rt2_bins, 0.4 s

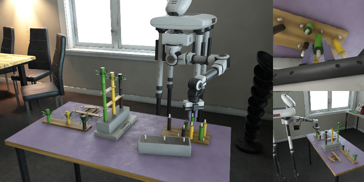R 645 263 104, 0 0 -100, -57 82 0, 23. Base. Camera 1925 545 761, -83 -43 -35, -45 89 -1

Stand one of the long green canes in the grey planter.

0 150 129 196 128 127 133 255 128 128 128
